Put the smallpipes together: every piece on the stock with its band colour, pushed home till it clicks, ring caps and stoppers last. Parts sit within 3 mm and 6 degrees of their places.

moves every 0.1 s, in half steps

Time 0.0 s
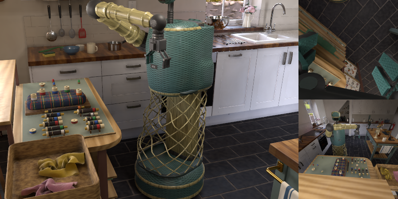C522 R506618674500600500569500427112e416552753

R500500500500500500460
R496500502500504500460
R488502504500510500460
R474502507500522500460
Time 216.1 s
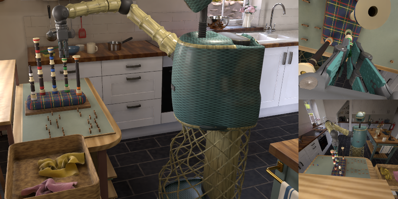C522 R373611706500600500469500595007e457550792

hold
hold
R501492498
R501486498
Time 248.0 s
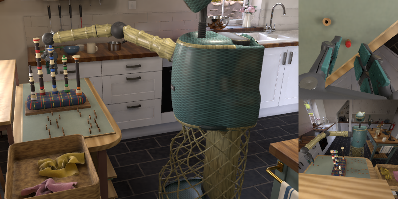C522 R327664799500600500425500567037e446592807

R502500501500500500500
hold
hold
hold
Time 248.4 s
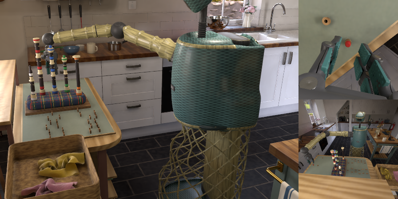C522 R327664800500600500425500567037e446593807

R502496497
R502506497
R501524498
R501538498502498501500
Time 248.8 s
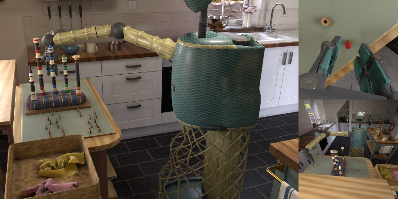C522 R327668799500600500425500567037e446593807

R501542498
R501538498500500500500
R502528497
R502516497
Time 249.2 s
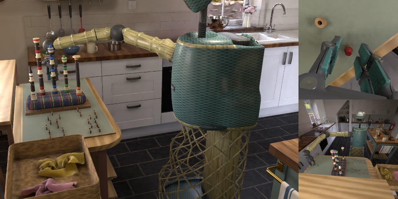C522 R327676799500600500425500566037e445597807

R501504498
hold
R501498498
hold
R501498498500500500462
R501498498
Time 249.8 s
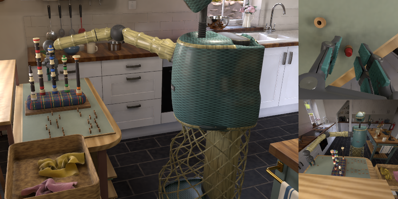C522 R327676799500600500425500566037e445597807

hold
hold
hold
hold
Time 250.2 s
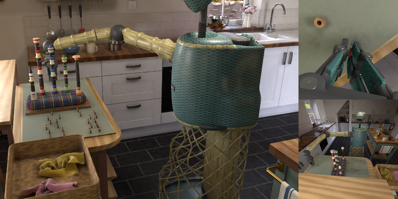C522 R327676799500600500425500566007e445597807

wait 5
R501496498
hold
hold
hold
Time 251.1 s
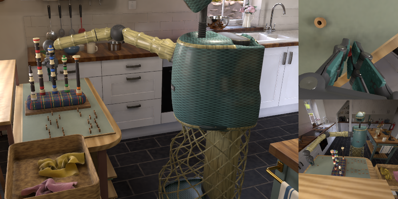C522 R327676799500600500425500566007e445597807

R501482498
R501460496
R503428488
R507404476
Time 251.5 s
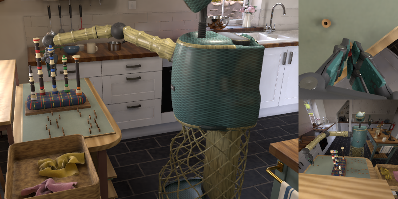C522 R327665798500600500425500566007e446594807

R509394458
R512398441
R513402432
R513402429
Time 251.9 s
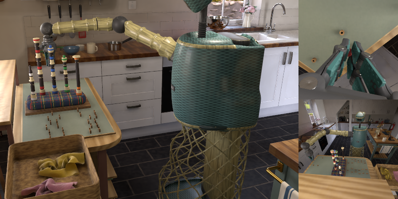C522 R330643785499600500425500566007e448583806

R512402427
R515402426
R514404428
R514402428
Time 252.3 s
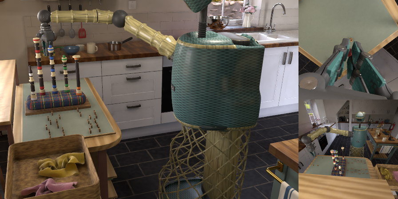C522 R333621769500600500425500566007e449572800

R513404429
R514404428
R514404428
R514402428
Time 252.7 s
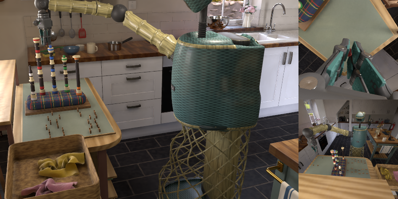C522 R336600753500600500425500566007e448563792

R514404428
R514404428
R514406428
R514406423
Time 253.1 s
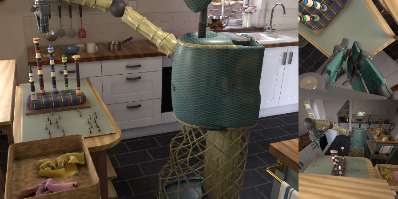C522 R339578737500600500425500566007e448553780

R516418414
R517436406
R518460404
R516482410
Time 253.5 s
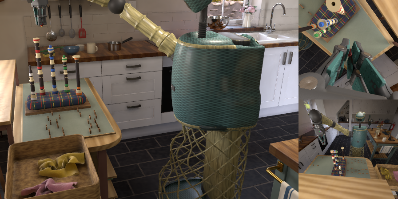C522 R342566717500600500425500566007e446546766

R514498423
R512506438
R508510455
R508512467
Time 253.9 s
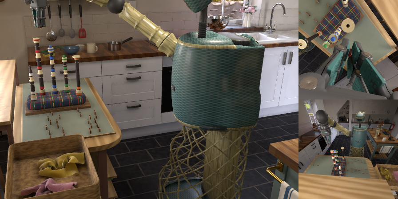C522 R345568704500600500425500566007e445545760

R505512477
R503508485
R501504491
R502502494
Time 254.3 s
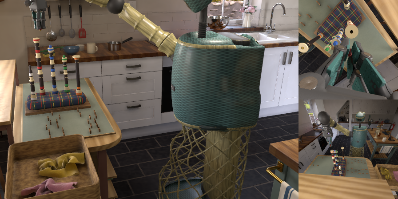C522 R345569701500600500425500566007e445545759

hold
hold
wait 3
R502502501
hold
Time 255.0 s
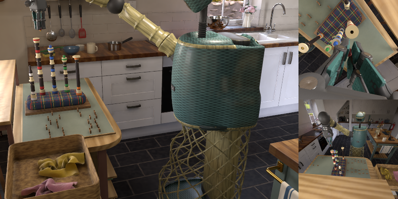C522 R345570702500600500425500566007e445545760

hold
hold
hold
R493504488
R484510480
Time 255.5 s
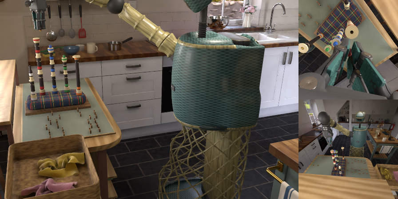C522 R345570701500600500425500566007e444546759

R479518474
R480520475
R486522481
R493524488
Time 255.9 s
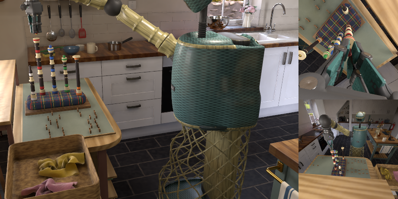C522 R340574696500600500425500566007e441548753

R499524494
R501520498
R500510500
hold
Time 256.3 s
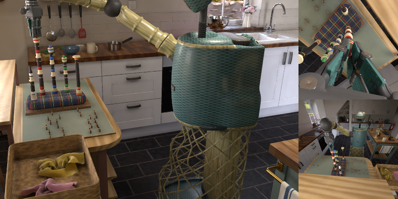C522 R340579695500600500425500566007e441550754

hold
hold
R502506501
R502512501
R500516500
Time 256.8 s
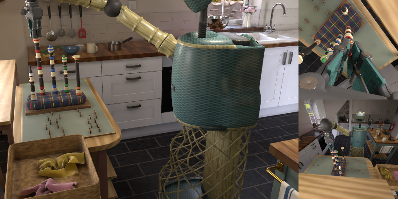C522 R340580696500600500425500566007e441550755

R501520498
R501528498
R497536501
R494538501
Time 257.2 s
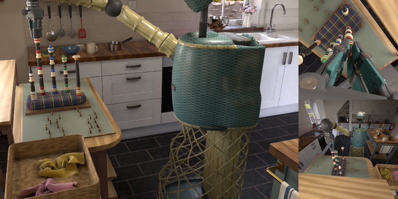C522 R341580696499600499425500566007e441550757

hold
hold
R493516500
R493498500
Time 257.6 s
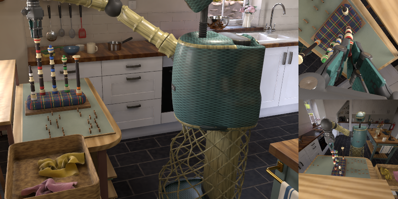C522 R341580696499600499425500566007e441550756

R496494499
hold
hold
R503498499500500500500
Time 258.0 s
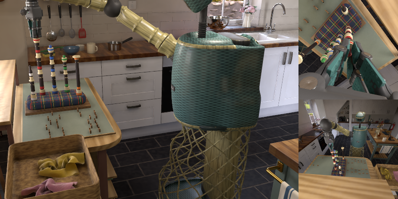C522 R340580696500600500425500566007e441550755

hold
hold
hold
R501498498500500500518
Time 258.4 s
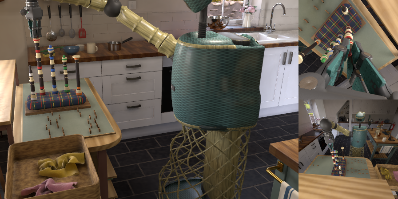C522 R340580696500600500425500566007e441550755

hold
hold
hold
hold
hold
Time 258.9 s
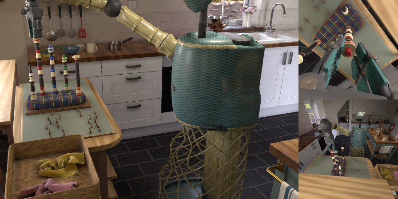C522 R340580696500600499425501566025e441550755

R501486498500500500512
R504472501500502500500
R521464504502506501500
R542464513502510501500
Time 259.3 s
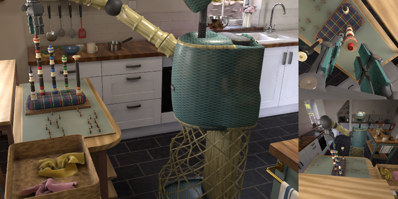C522 R343574696500600500427500568037e442548755

R566478524500514500500
R581494529500518500500
R586506530498520499500
R585512527498520499500
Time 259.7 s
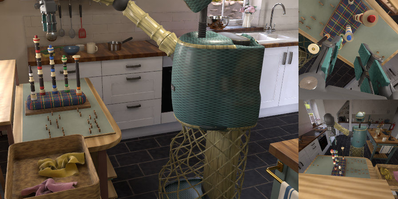C522 R360573703499600500437500578037e452543772

R577528524500518500500
R567548522501514498500
R542570516499510497500
R519582508
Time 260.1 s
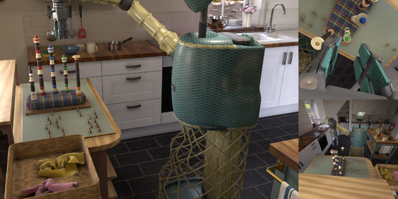C522 R372585707499600500445500583037e459544788

R507578500
R502562497
R501538498
R501522498
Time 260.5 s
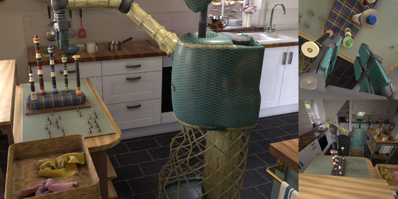C522 R373597707500600500445500583037e458548791

hold
hold
hold
hold
R500500500
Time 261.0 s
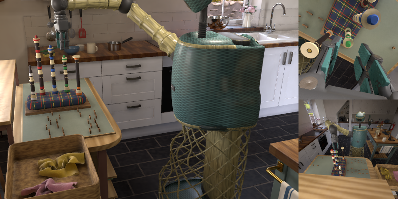C522 R373598707500600500445500583037e458548791

R500510500
R503524499
R503536499
R501544498
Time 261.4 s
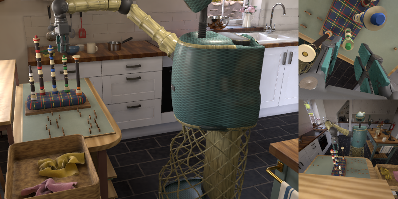C522 R373604707500600500445500583037e457550792

R501542498
R501532498
R501516498
R501504498
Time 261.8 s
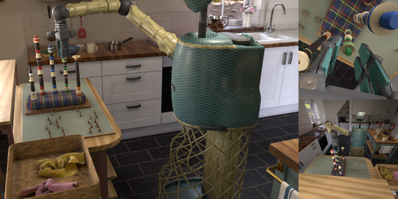C522 R373610707500600500445500583037e456552793

hold
hold
R501500498500500500462
hold
hold
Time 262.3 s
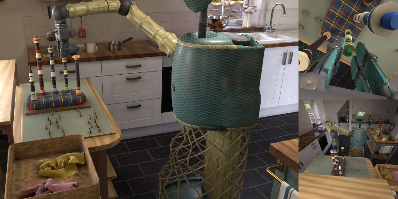C522 R373610707500600500445500583011e456552793

hold
hold
hold
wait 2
R500496500
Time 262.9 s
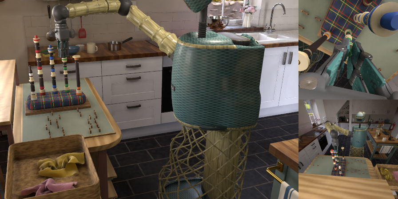C522 R373610707500600500445500583007e456552793

hold
R502494501
hold
hold
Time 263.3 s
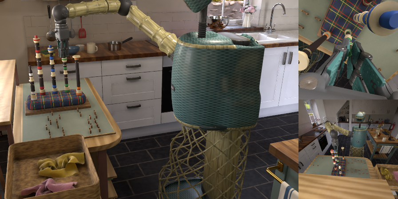C522 R373610707500600500445500583007e456552794

hold
R501498498
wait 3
R501498498500500500518
hold
hold
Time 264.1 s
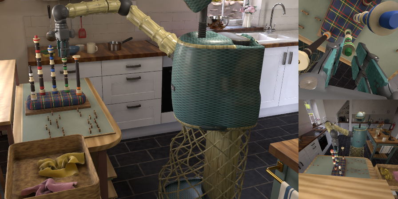C522 R373610707500600500445500583025e456552794

hold
hold
hold
R501484498500500500524
R501464498
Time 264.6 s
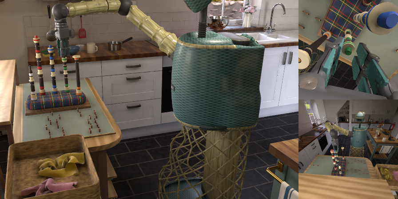C522 R373607707500600500445500583037e456552793

R506434499
R512414496
R528402490
R546402485
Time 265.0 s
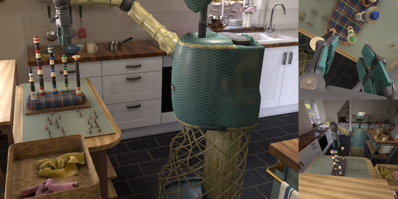C522 R377589706500600499445500583049e460546791

R555404481
R560406482
R557414482
R553422482
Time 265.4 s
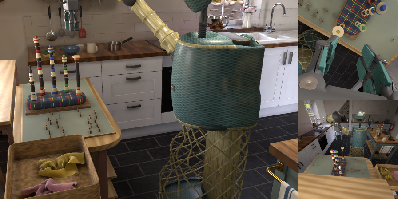C522 R390569702500600499445500583049e467537791

R538442486
R523466491
R509486497
hold
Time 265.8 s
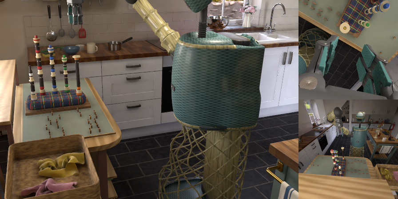C522 R394562701500600500445500583049e470533789

R500500500
hold
hold
hold
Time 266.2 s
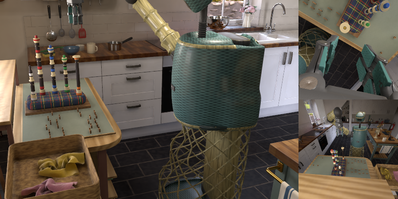C522 R394562701500600500445500583049e470533789

hold
hold
hold
hold
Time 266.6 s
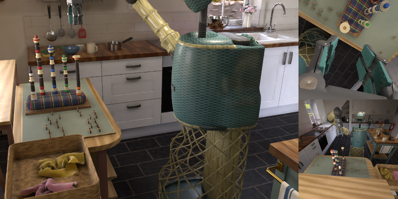C522 R394562701500600500445500583049e470533789

done
